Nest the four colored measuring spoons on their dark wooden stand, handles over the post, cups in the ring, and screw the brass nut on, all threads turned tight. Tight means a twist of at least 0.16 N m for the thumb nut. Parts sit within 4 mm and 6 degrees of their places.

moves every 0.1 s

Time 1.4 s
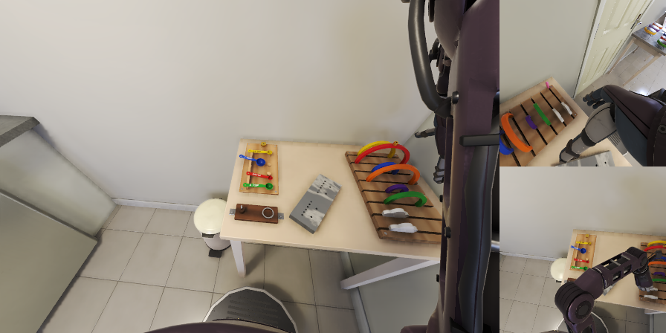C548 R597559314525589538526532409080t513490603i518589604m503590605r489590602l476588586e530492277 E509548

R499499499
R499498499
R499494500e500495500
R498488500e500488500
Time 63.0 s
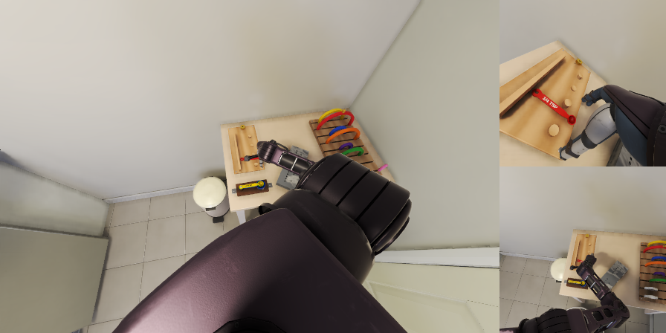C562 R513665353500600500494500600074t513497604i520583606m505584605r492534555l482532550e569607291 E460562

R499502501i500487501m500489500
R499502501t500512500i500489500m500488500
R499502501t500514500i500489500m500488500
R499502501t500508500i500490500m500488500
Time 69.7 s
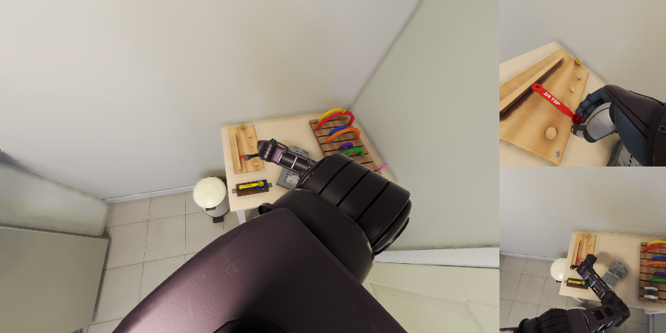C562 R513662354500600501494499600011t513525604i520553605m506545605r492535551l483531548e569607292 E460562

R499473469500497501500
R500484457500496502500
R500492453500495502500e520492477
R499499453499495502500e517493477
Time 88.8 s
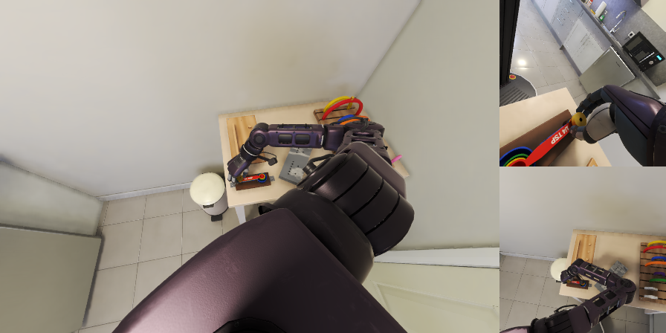C562 R491644316500600500414500450020t513522604i519556605m505555605r492534553l482532549e573585316 E460562

R499501499500548500500t500512497m500494498
R499501499500548500500m500493498l501501498
R499501499500547500500r500500498l501501498
R499500499500548500500t502511498r500500498e504540453
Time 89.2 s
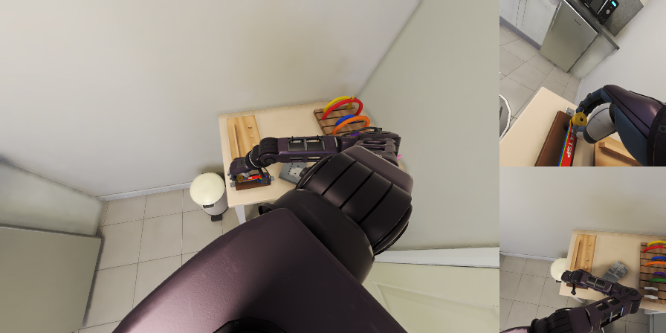C562 R491644315501600500401501512019t512523604i520555605m505555605r492534551l483533547e579587307 E460562

R499500500501546500500r500500498l500500498
R500500500501531500500
Rt502511497r500501498l500500498
R500501500500503500500
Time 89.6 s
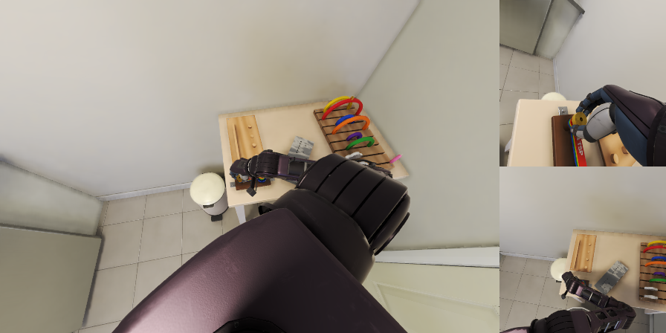C562 R492644316500600500415500553019t513524605i520555605m506556605r492535549l482533545e578600293 E460562

hold
hold
Rt500505499i499497500m500496499
Rt499500500i500499500m500499500
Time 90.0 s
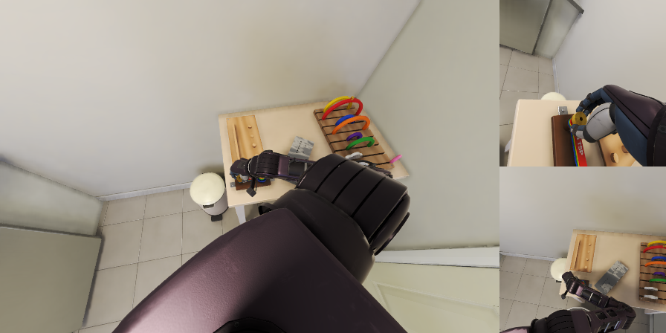C562 R492644316500600500415500553021t513523605i520556605m506556606r492535548l482533544e578600293 E460562

Rt500498500i500502500m500502500
Rt500496500i500504500m500504500
Rt500494500i500507500m500507500r500500501l500500501
Rr500499504l500500503
Ri500502500m500503500r500499503l500499503
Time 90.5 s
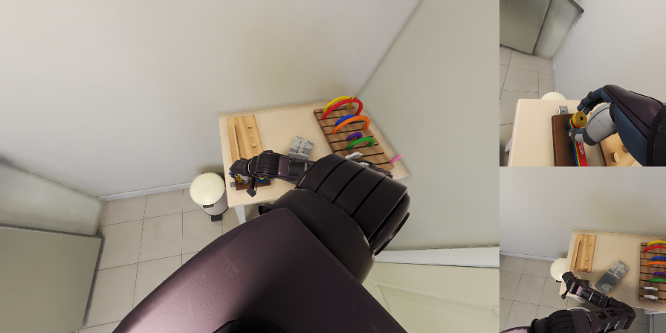C562 R492645316500600500415500553033t513517605i520563605m506563606r492535550l482533545e578600292 E460562

Rt499499500r500499505l500500504
R497499501m500499500
R493498503r500500504l500500502
R490498502r500500502
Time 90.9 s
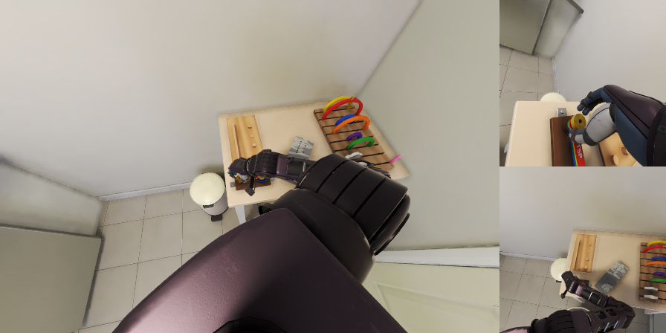C562 R490644316500600500415500553033t512516605i520562605m506562606r492534554l482533549e577601293 E460562

R489498497l500500501
R488499495
R486500497
R486500502t501504500
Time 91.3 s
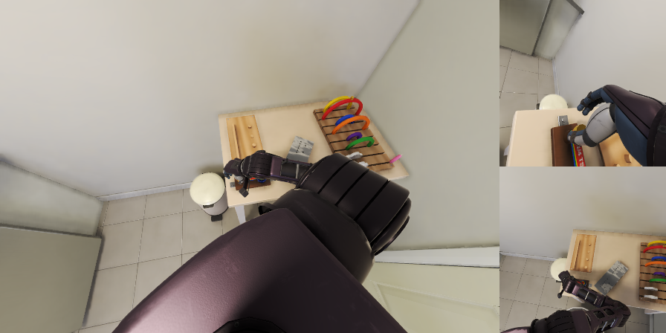C562 R486644315500600500415500553036t513513605i520562605m506562606r492534555l482533549e572604293 E460562

R487500506
R490500510t500505499
R494500513t498505499
R499501514t497504499
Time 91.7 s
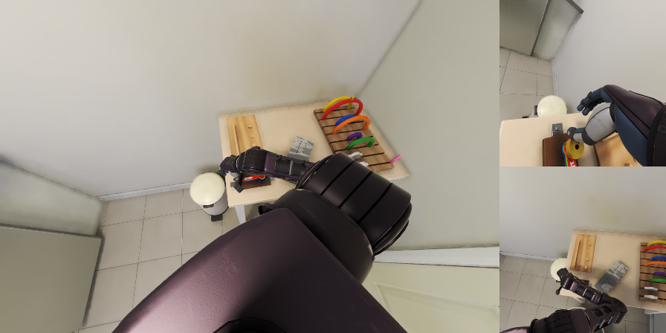C562 R483644319500600500415500553031t516518604i520562605m506562606r492534555l482533550e569606295 E460562

R504501513t495502500
R508500510
R511500506t496498500
R512500501t497496500
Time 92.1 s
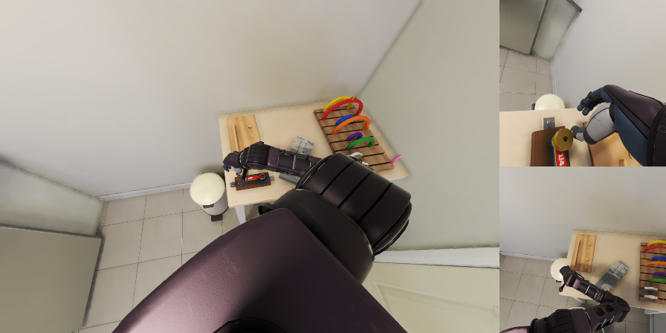C562 R486644323500600500415500553027t512522604i520562605m506562606r492534555l482533550e571603297 E460562

R513500497t498494500
R511500493t499493501
R508501490t501493501
R504500487
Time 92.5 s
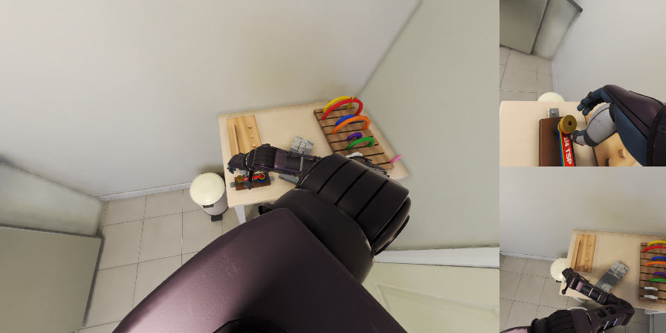C562 R490644320500600500415500553034t510515604i520562605m506562606r492534555l482533550e575600296 E460562

R499500486t502497500
R495500488t503499500
R491500490
R488500493t502501500
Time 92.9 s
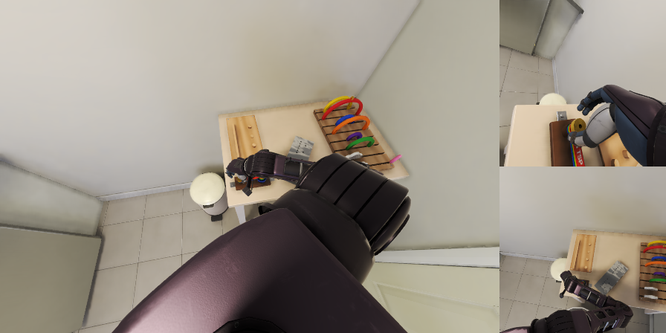C562 R488644316500600500415500553037t512513604i520562605m506562606r492534555l482533550e575603293 E460562

R486500497t502502500
R486500502t501503500
R488500506t501504500
R491500509t500505500
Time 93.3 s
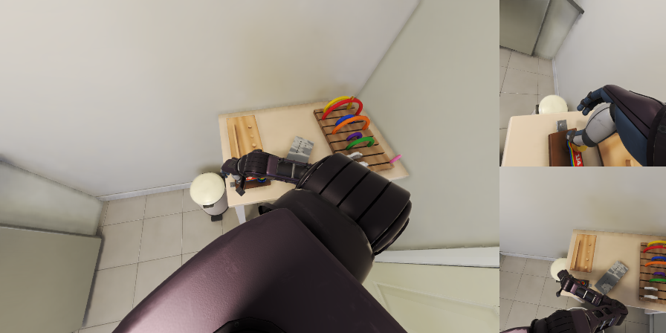C562 R483644317500600500415500553036t515513605i520562605m506562606r492534555l482533550e570606294 E460562

R494500512t498506500
R499501513
R504500514t495503500
R508500511t494500500
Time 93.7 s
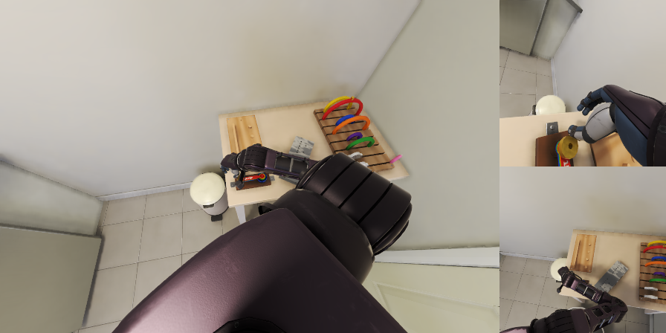C562 R484644322500600500415500553028t515521604i520562605m506562606r492534555l482533550e569605296 E460562

R511501507t494497500
R513501501
R513500497t497495500
R511500493t499494500
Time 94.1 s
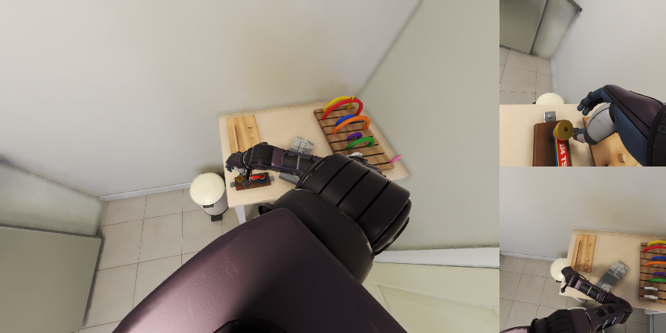C562 R488644322500600500415500553030t509519604i520562605m506562606r492534555l482533550e573602296 E460562

R508500490t501494500
R504500488t502495500
R499500486t503497500
R495500487t503500500
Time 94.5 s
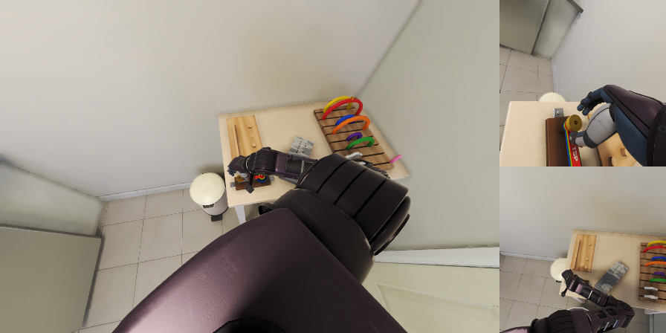C562 R490644317500600500415500553036t511513604i520562605m506562606r492534555l482533550e576601294 E460562

R491500489
R488500493t502503501
R486500497
R486500502t501504500
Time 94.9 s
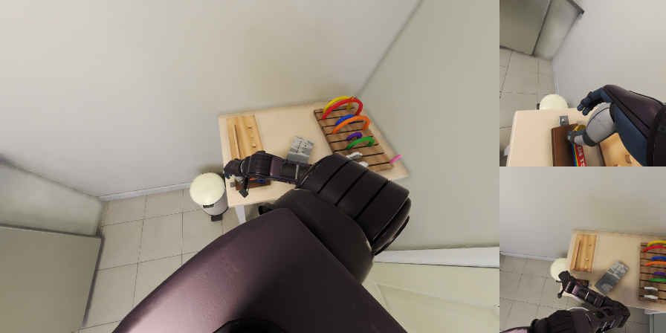C562 R485644315500600500415500553036t513513605i520562605m506562606r492534555l482533550e572605292 E460562

R488500506
R491500510t500505499
R494500513t499505499
R499501514t497503500
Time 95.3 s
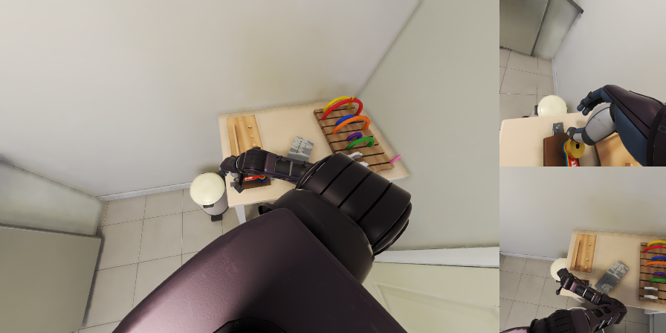C562 R483644319500600500415500553031t517518604i520562605m506562606r492534555l482533550e569607295 E460562

R504500513t495502500
R508500510
R511501506t495497500
R513501502t496495500
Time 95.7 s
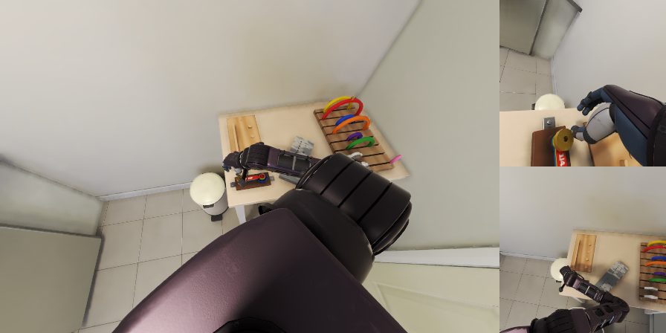C562 R486644323500600500415500553027t512522604i520562605m506562606r492534555l482533550e571604296 E460562

R513501497t497493501
R511500493t499493501
R508500489t501494501
R504500488t502496500
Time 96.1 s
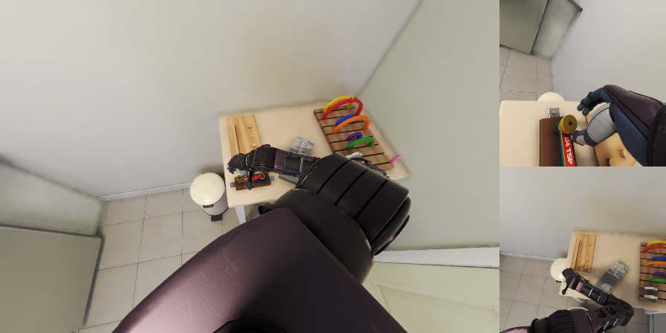C562 R490644320500600500415500553034t510515605i520562605m506562606r492534555l482533550e575601295 E460562

R500500487
R499500488t503499500
R502501491t502501500
R504501495t501502500
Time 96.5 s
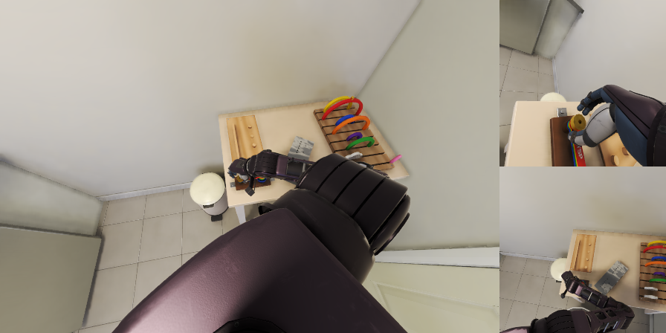C562 R491645316500600500415500553035t512514605i520562605m506562606r492534555l482533550e577602292 E460562

R503501498t501503500
hold
Rt500501500
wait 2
R496498502
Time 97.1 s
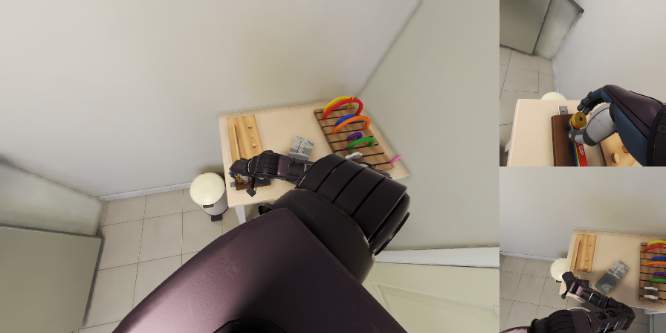C562 R491645316500600500415500553033t513516605i520562605m506562606r492534555l482533550e577601292 E460562

R492497503
R490498500
R489500495
R487500495t501502500
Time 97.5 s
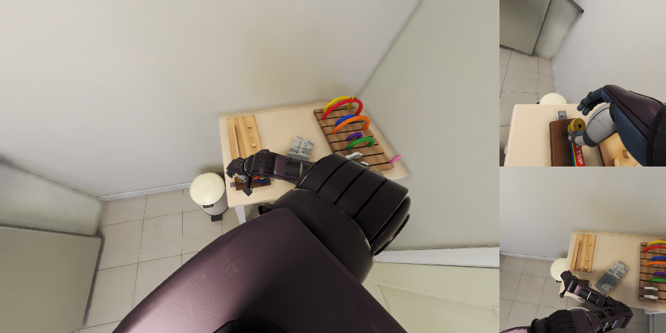C562 R488644316500600500415500553036t511513605i520562605m506562606r492534555l482533550e574603292 E460562

R486500498t501504500
R486500503t501505500
R488500507t500506499
R492500511t499506499
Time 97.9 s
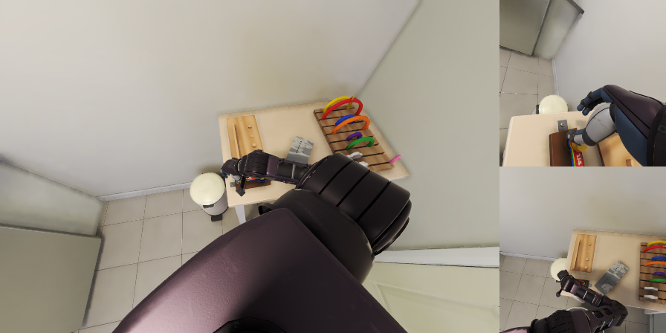C562 R483644316500600500415500553034t514515605i520562605m506562606r492534555l482533550e569607293 E460562

R496500513
R501500513
R505500512t496500500
R508500509
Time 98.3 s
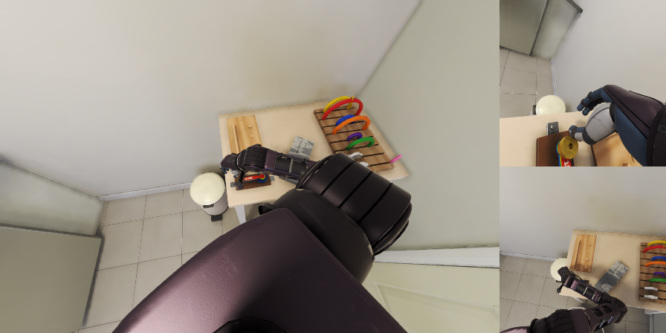C562 R483644321500600500415500553028t515521604i520562605m506562606r492534555l482533550e569606296 E460562

R511501505t496497500
R512500501t497495501
R512500497t498494501
R510500493t499493501
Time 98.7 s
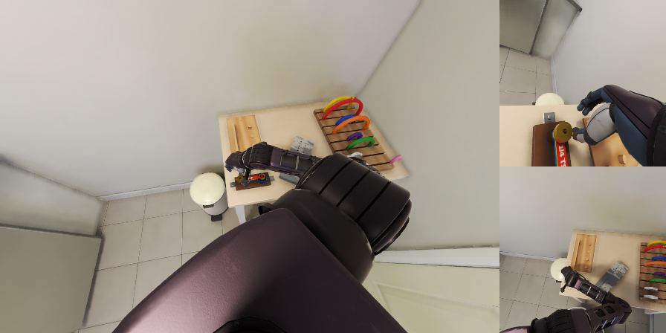C562 R488644322500600500415500553030t510520604i520562605m506562606r492534555l482533550e573602296 E460562

R508500490t501494500
R503500488
R499500487t503498500
R495500488t502500500
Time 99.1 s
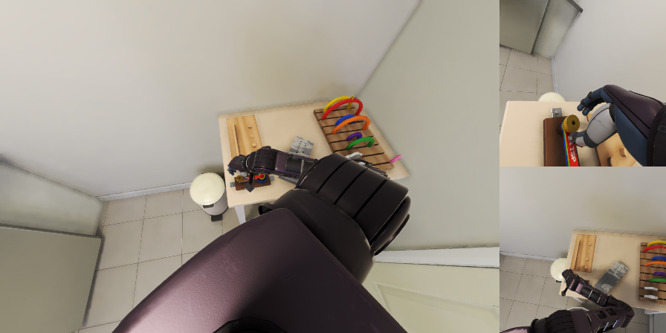C562 R490644318500600500415500553036t510513604i520562605m506562606r492534555l482533550e576602293 E460562

R492500489t503502500
R488500493
R487500496t502504500
R486500501
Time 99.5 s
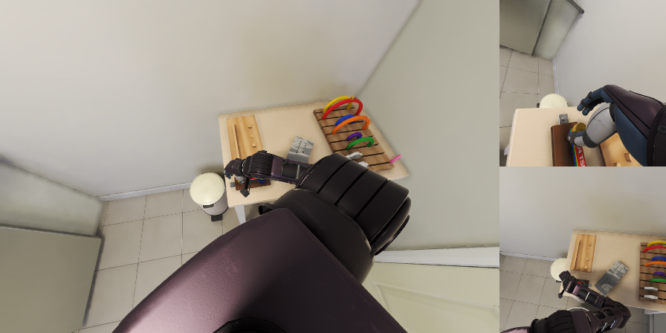C562 R486644315500600500415500553037t513513604i520562605m506562606r492534555l482533550e572605292 E460562

R487500505t501505500
R490500509t500505500
R494501512t499505500
R498501513t498504500
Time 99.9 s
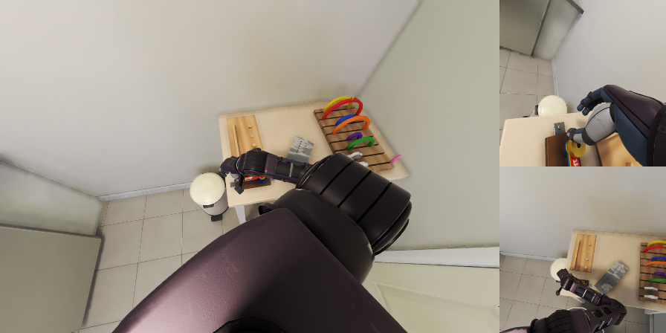C562 R483644318500600500415500553032t516517605i520562605m506562606r492534555l482533550e568607294 E460562

R502500513t496502500
R507500511t495500500
R510500508t495498500
R512501503t496496500
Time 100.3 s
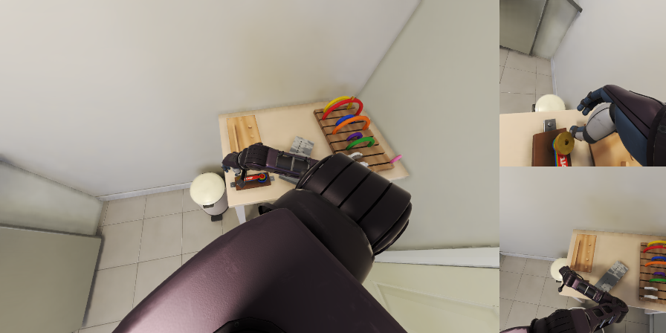C562 R485644322500600500415500553028t513522604i520562605m506562606r492534555l482533550e570605296 E460562

R512500499t497495500
R511500494t499495500
R509500491t501494500
R506500488
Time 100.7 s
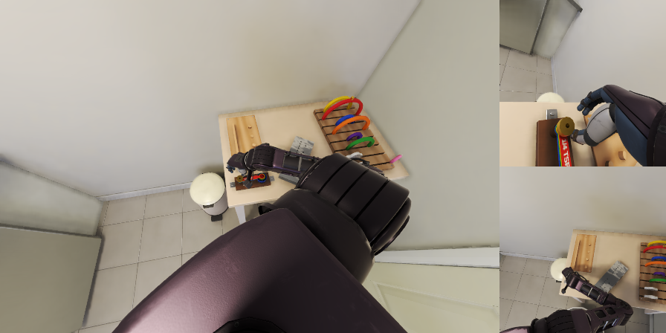C562 R489644321500600500415500553032t510517604i520562605m506562606r492534555l482533550e575602295 E460562

R502500487t502497500
R497500488t503498501
R493500489t503500501
R489500491t502501500
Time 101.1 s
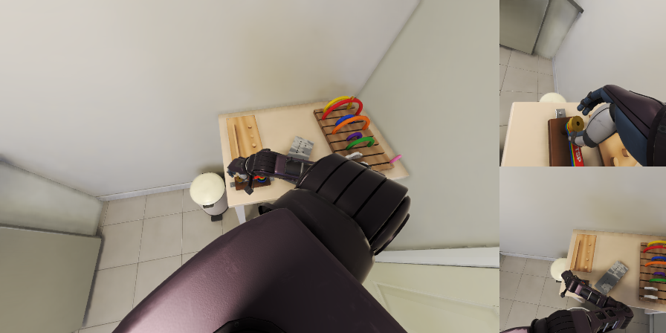C562 R489644317500600500415500553036t512513605i520562605m506562606r492534555l482533550e575603292 E460562

R487500494t502503500
R487500499
R487500503t501504500
R489500507t500505500
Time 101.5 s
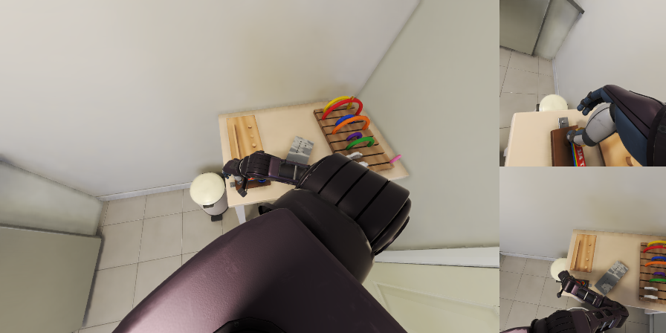C562 R485645316500600500415500553036t515513605i520562605m506562606r492534555l482533550e570607292 E460562

R491500510t499505499
R496500513t498505499
R500500513t496503499
R505500512t495501500
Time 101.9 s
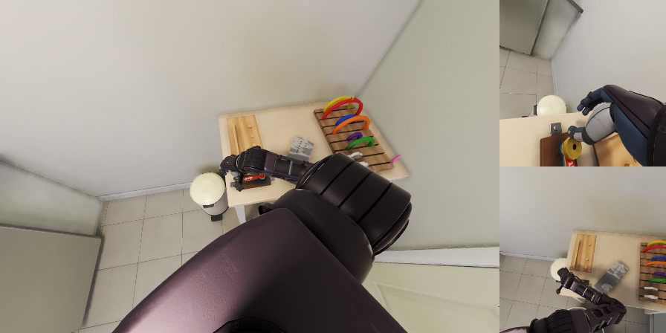C562 R483644320500600500415500553029t516520604i520562605m506562606r492534555l482533550e568607295 E460562

R508501511t494498500
R507501510
R505500509t496495500
R510500504t500497501
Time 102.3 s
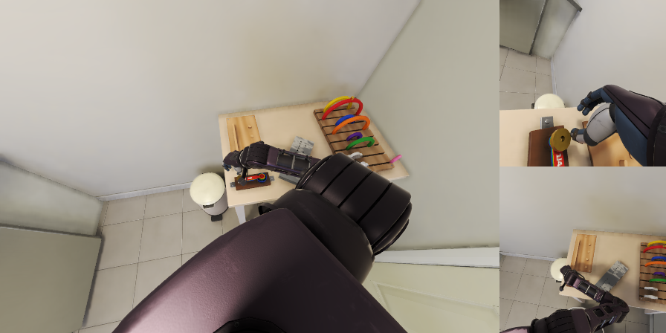C562 R485645324500600500415500553031t510518604i520562605m506562606r492534555l482533550e570604297 E460562

R516500497t502498501
R518500488
R514500482
R505500480
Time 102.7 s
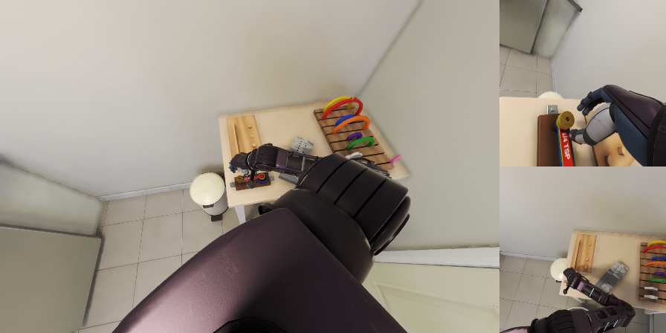C562 R492645321500600500415500553033t512516605i520562605m506562606r492534555l482533550e577600294 E460562

R498501481
R496501488
hold
hold
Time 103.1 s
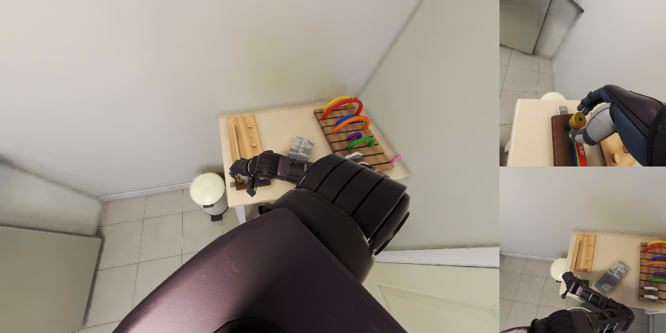C562 R491645316500600500415500553033t512516605i520562605m506562606r492534555l482533550e577602291 E460562

hold
hold
R495499501
R492498503
R490498500
